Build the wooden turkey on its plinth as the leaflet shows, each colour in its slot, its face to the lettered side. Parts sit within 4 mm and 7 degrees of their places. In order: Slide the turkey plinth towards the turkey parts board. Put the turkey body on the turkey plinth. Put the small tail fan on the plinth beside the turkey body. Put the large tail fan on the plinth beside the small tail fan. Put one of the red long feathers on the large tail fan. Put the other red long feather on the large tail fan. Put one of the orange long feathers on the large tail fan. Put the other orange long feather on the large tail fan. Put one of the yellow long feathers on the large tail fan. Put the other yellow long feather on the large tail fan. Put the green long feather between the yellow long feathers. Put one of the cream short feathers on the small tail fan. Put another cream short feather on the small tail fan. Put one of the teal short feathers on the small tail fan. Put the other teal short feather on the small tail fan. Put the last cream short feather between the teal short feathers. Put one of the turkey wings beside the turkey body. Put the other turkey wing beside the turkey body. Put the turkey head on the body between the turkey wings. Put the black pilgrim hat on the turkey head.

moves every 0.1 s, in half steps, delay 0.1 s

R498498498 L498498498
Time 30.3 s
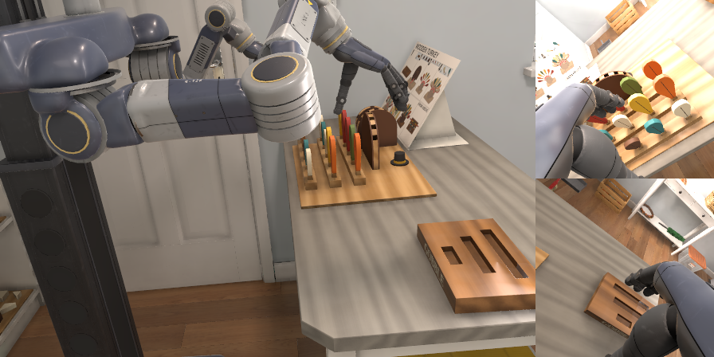C523 R546566473500600500600500498096t515488623i521606624m504606625r487607622l472604602e503539400 L499574559500600500400500502096t515512623i521394624m504394625r487393622l472396602e432583587

R501500486 L492510499e484504497
R504504466 L484530505500500502500e459512489
R508512440500498498500 L475548508500500504500e431516483
R514522415 L467564512502500506500e424528468
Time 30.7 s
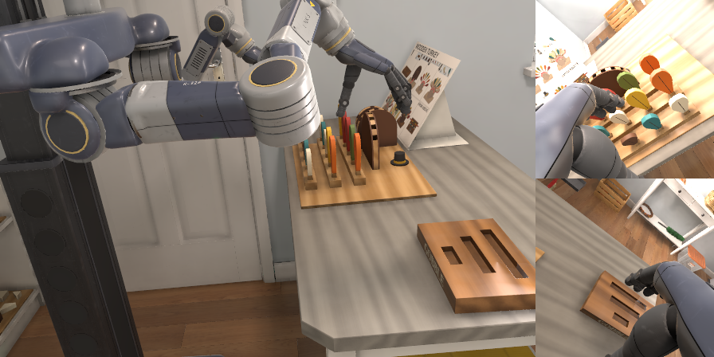C523 R547566468500600500600500498096t515488623i521606624m504606625r487607622l472604602e502540397 L497579560499600500400499502096t515512623i521394624m504394625r487393622l472396602e427584586

R519532401500498498500 L461576513502500506500
R519540401500498496500 L459584513500500506500
R519544403e453540422 L457588513499500508500e435550425
R519546403500498496500e449538428 L457588513501500510500e433534427
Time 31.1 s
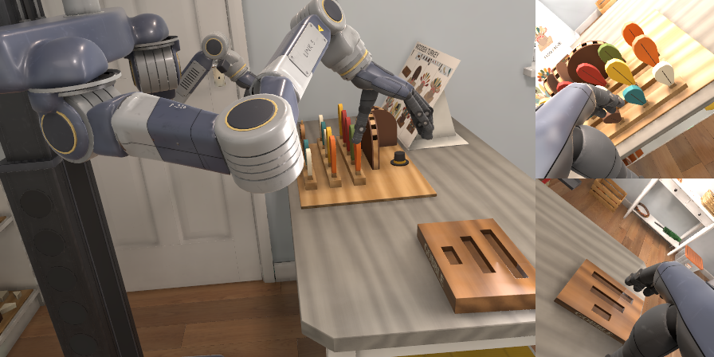C523 R551574447502600500600498500096t515488623i521606624m504606625r487607622l472604602e496547380 L488597563493600500400494502096t515512623i521394624m504394625r487393622l472396602e411594574

R519546403500498496500e446540436 L455588513501500510500
R519546403500498496500e442538440 L455588511501500510500
R519548403500498496500 L453590509501500512500
R519548403500498496500 L453588507501500512500
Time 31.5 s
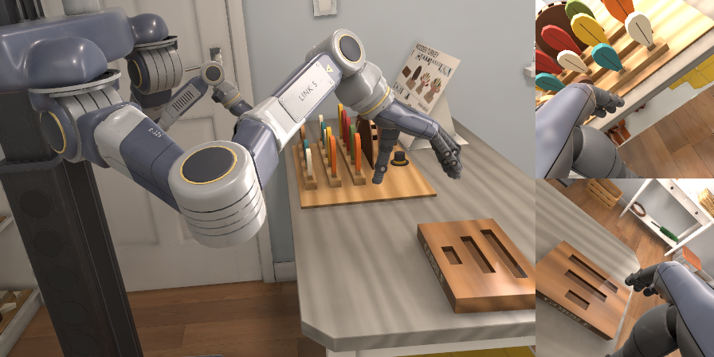C523 R556585426505600500600495501096t515488623i521606624m504606625r487607622l472604602e484556365 L478617566485599500401485502096t515512623i521394624m504394625r487393622l472396602e399603555

R519548403500498496500 L453588507501500510500
R519548403500498496500e446532470 L454590505499500510500e458490443
R519546405500498496500e450526474 L452590503499500512500
R519546405500498496500e455526481 L450588500501500512500
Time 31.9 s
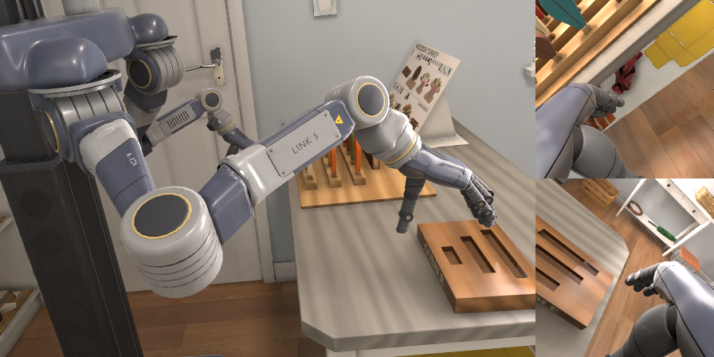C523 R560596404507600500600493503096t515488623i521606624m504606625r487607622l472604602e471564357 L468637568477597500403477502096t515512623i521394624m504394625r487393622l472396602e390604539

R519548405500498496500e461526487 L450588496501500510500
R519546405e469524492 L450588494499500510500
R519546405500498496500e474518494 L450588492499500510500
R519546405e482522501 L451586490501500508500
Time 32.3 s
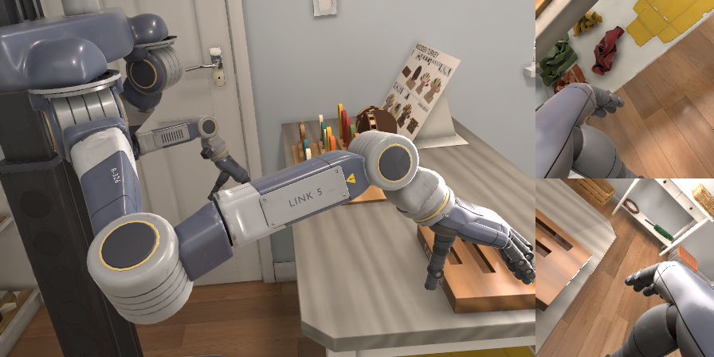C523 R565606383509600501599491505096t515488623i521606624m504606625r487607622l472604602e462570354 L457657567468595500405468502096t515512623i521394624m504394625r487393622l472396602e382600532

R519544405498498496500e490518503 L447586488501500508500
R517544409e498514506 L447586484499500510500
R514536423e504510506 L447582480499500508500
R512526445500500498500e508506507 L449578478502500506500
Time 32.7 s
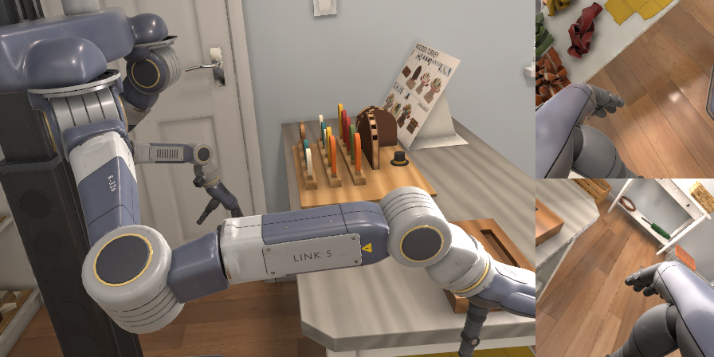C523 R569617362511599501599489506096t515488623i521606624m504606625r487607622l472604602e460573354 L445676563462592501408462502096t515512623i521394624m504394625r487393622l472396602e379597528

R506512468 L457564479500500506500
R501502488498500498500 L469546484500500504500
L481526491
L492510497
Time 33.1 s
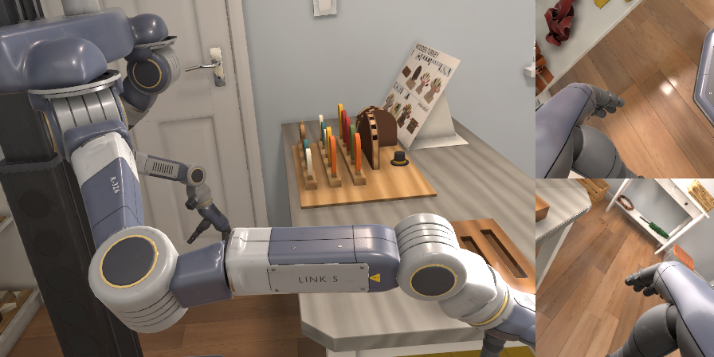C523 R571619356512599501599488506096t515488623i521606624m504606625r487607622l472604602e461574355 L437689559458591501409458502096t515512623i521394624m504394625r487393622l472396602e377596525

R498498502 L498502500500500500500
hold
hold
L500498502
hold
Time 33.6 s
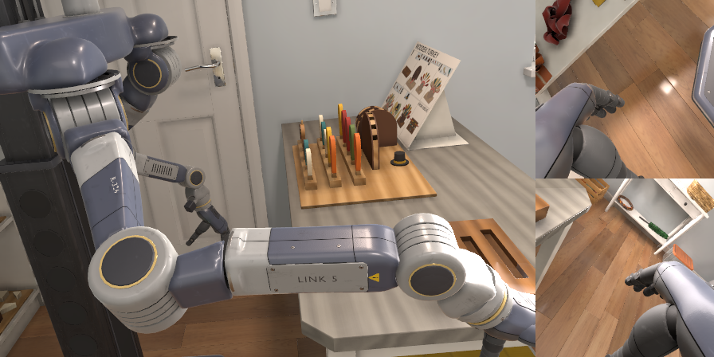C523 R571619356512599501599488506096t515488623i521606624m504606625r487607622l472604602e461574355 L436689559458591501409458502096t515512623i521394624m504394625r487393622l472396602e377596525

R498494502
hold
R498496502
hold
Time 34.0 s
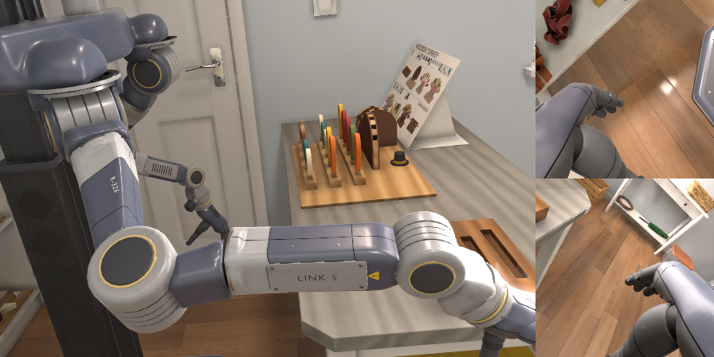C523 R570619356513599501599487506096t515488623i521606624m504606625r487607622l472604602e461574355 L436689559458591501409458502096t515512623i521394624m504394625r487393622l472396602e377596525

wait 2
B500505499
B501514498
B502523497
B503532496
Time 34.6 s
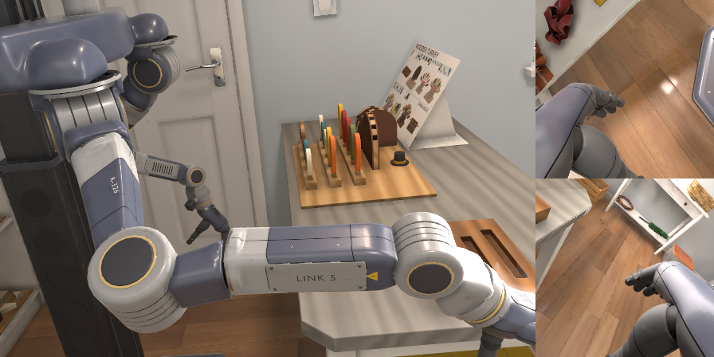C523 R570619357513599501599487506096t515488623i521606624m504606625r487607622l472604602e461574357 L437689561458591502409458502096t515512623i521394624m504394625r487393622l472396602e378596528

B504540494
B504547493
B505553493
B505558492
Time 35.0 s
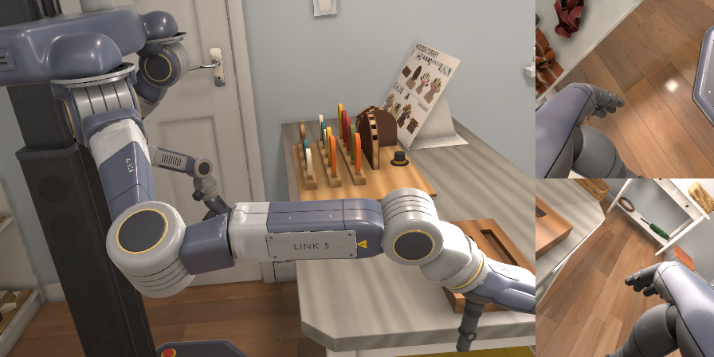C523 R570619373512599500599488504096t515488623i521606624m504606625r487607622l472604602e461574373 L440689578458591502409458504096t515512623i521394624m504394625r487393622l472396602e381596545

B506562491
B506565490
B506567490
B506568490
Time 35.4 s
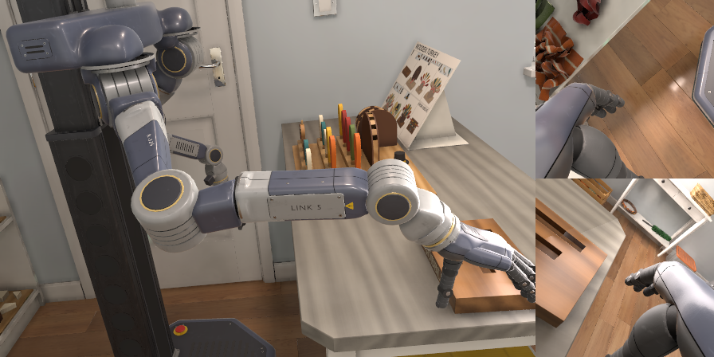C523 R571619395513599500599487502096t515488623i521606624m504606625r487607622l472604602e462574399 L447689604458591503410458506096t515512623i521394624m504394625r487393622l472396602e386596573

B506567491
B506565491
B506562491
B505558492
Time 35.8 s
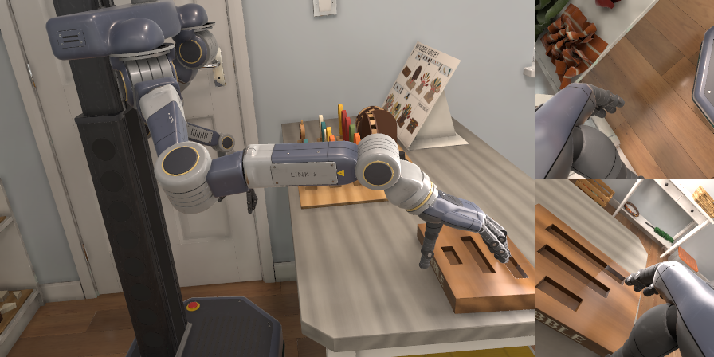C523 R572619421513599500599487499096t515488623i521606624m504606625r487607622l472604602e463574427 L454689633458591504410458509096t515512623i521394624m504394625r487393622l472396602e393596603

B505552493
B504546493
B504539494
B503531496
